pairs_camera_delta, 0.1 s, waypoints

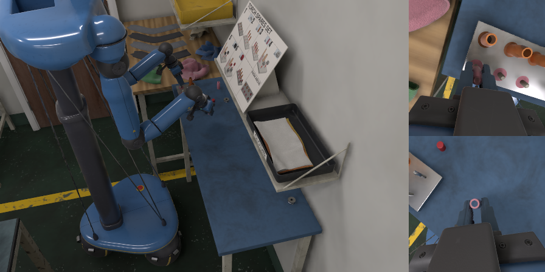R 23 -118 1777, 31 29 91, 87 31 -39, 18. L -132 -301 2026, 29 63 72, 39 61 -69, 17. Base. Camera 1196, -4 -74 -68

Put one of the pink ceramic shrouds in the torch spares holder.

R: position x=+1 y=+0 z=-1 rotation rx=+0.1 ry=+0.1 rz=+0.1 grip=-5 | L: position x=+1 y=+7 z=+7 rotation rx=+0.2 ry=+0.6 rz=-0.2 grip=-5 | base forward=+0 left=+0 turn_left=+0.0
